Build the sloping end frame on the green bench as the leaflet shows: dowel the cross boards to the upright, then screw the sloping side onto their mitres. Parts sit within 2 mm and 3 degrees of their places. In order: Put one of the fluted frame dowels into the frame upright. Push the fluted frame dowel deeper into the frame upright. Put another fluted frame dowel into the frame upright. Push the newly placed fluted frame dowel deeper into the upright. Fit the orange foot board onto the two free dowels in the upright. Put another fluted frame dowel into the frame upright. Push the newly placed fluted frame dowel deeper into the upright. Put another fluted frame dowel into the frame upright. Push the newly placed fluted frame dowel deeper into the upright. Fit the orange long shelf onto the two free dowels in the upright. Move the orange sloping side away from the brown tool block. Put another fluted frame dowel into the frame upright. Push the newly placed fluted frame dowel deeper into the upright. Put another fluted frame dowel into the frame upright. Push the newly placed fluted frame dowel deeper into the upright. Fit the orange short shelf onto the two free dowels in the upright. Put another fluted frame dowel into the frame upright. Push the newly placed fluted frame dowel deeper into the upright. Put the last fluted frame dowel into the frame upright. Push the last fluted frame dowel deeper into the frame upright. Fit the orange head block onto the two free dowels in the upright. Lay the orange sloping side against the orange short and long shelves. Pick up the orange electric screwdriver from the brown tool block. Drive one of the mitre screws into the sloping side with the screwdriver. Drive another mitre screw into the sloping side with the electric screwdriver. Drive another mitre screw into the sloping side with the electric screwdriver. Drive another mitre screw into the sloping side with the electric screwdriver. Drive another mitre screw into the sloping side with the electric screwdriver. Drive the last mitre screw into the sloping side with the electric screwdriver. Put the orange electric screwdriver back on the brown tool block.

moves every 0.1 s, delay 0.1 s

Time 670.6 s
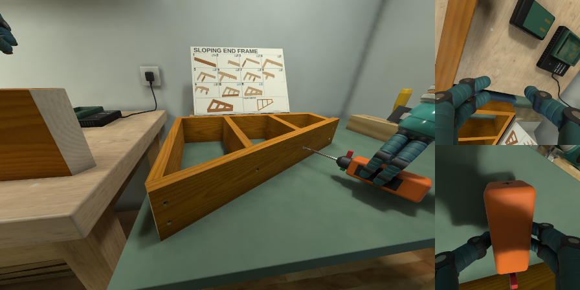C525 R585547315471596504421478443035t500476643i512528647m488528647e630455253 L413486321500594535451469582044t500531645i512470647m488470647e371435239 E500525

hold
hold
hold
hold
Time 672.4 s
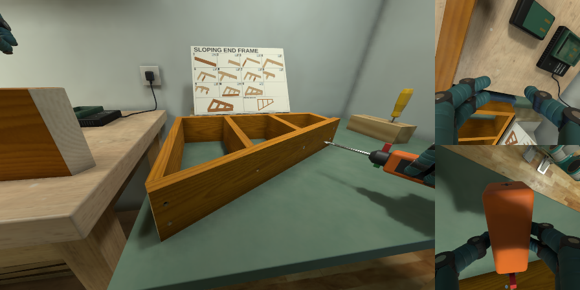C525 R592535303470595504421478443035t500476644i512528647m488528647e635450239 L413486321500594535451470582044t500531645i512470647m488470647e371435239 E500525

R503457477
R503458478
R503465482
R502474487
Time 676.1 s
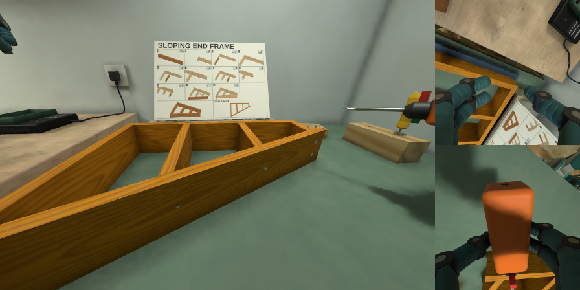C525 R594511305489599499423490437035t500476644i512528647m488528647e634445239 L413486321500594535451470582044t500531645i512470647m488470647e371435239 E500525

R501494552498491479500e466499559
R501494552498491479500e461499555
R502495552497491479500e457502551
R502494552497490479500e453503547
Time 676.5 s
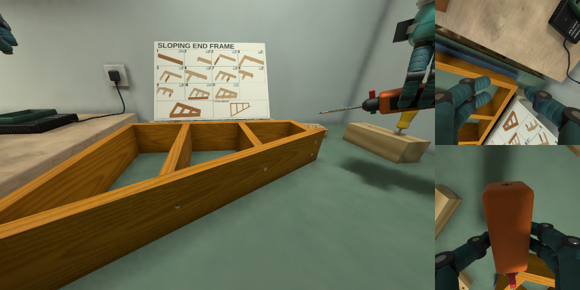C525 R596509327519598495432509427035t500476644i512528647m488528647e620445265 L413486321500594535451470582044t500531645i512470647m488470647e371435239 E500525

R502494551498490479500e450505542
R501495549498489480500e448507537
R502495543498487480500
R503497536498485480500
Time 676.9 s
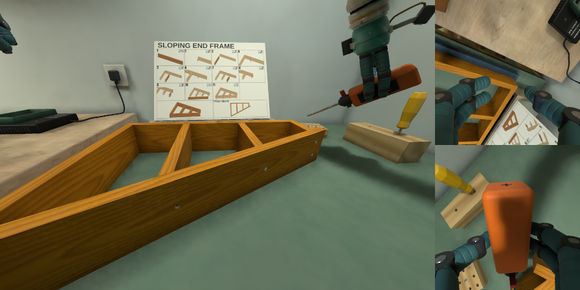C525 R597507349547588495449523417035t500476644i512528647m488528647e598448283 L413486321500594535451469581044t500531645i512470647m488470647e371435239 E500525

R503496531499482481500
R503496527499479482500
R504497524498478482500
R504497524498479482500
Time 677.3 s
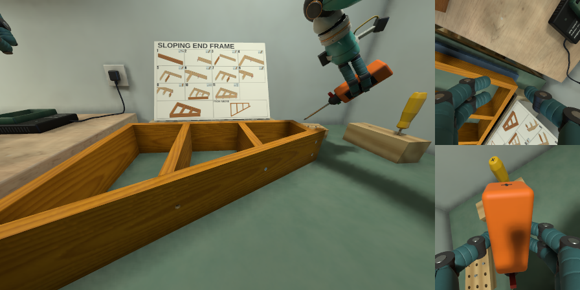C525 R598506363569572508479530407035t500476644i512528647m488528647e585451290 L413486321500594535451470582044t500531645i512470647m488470647e371435239 E500525

R504497524498479483500
R503497523498479483500
R504497523498479483500
R504498523497479483500
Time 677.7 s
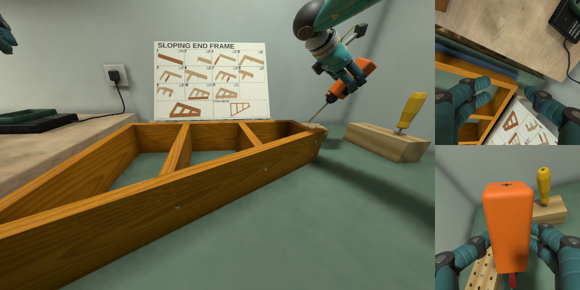C525 R600505374579554529516527405035t500476644i512528647m488528647e583452291 L413486321500594535451470582044t500531645i512470647m488470647e371435239 E500525

R504498524497479483500
R504498525498479483500
R505499526498479483500
R506499527498480483500
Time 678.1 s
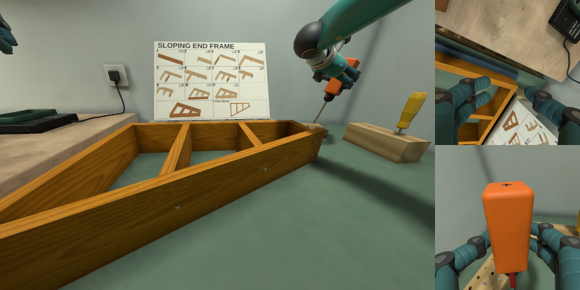C525 R602504385578535552551515415035t500476644i512528647m488528647e583454291 L413486321500594535451470582044t500531645i512470647m488470647e371435239 E500525

R506500524498484486500
R504500518499488491500
R502499509500493495500
R501498502
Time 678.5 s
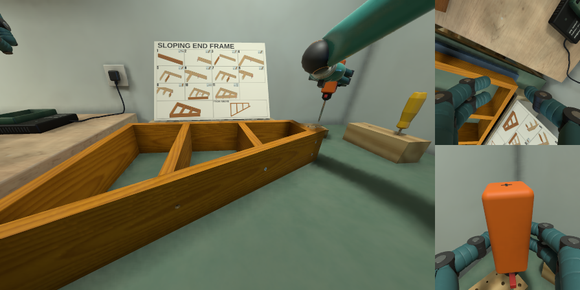C525 R604504396568522570571500430035t500476644i512528647m488528647e584457291 L413486321500594535451470582044t500531645i512470647m488470647e371435239 E500525

hold
hold
R500504501500501501500
R500508503499501502500
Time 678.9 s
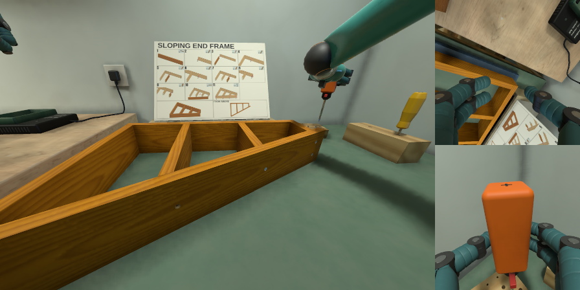C525 R604503397567521571573499431035t500476644i512528647m488528647e584457291 L413486321500594535451470582044t500531645i512470647m488470647e371435239 E500525

R500510504
R501507503
R500507501
R499505500
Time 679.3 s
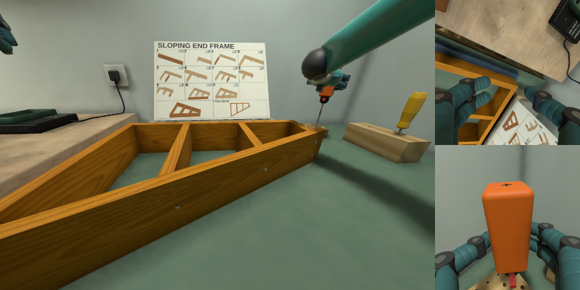C525 R604508398567523570572499431035t500476644i512528647m488528647e582461292 L413486321500594535451470582044t500531645i512470647m488470647e371435239 E500525

R500503500
R500503500500501500500
R500503500
R500502500
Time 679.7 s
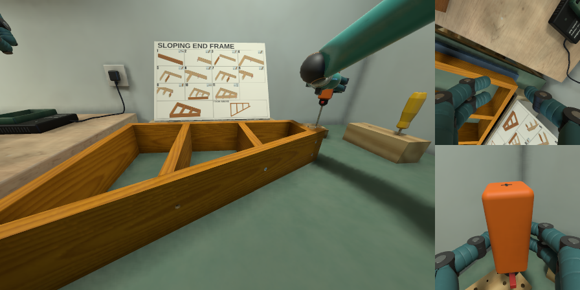C525 R604510398568523570572500430035t500476644i512528647m488528647e581462292 L413486321500594535451470582044t500531645i512470647m488470647e371435239 E500525

R500501499
R499502499
R500503499
hold
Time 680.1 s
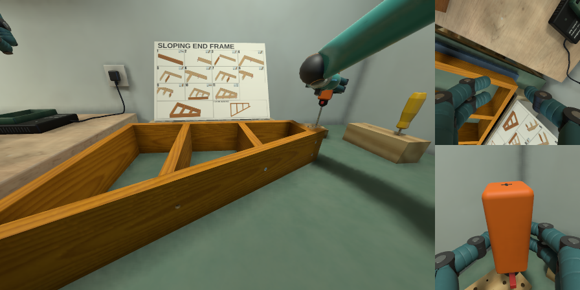C525 R604510398568522570572500430035t500476644i512528647m488528647e581463293 L413486321500594535451470582044t500531645i512470647m488470647e371435239 E500525

R500503500
hold
hold
hold
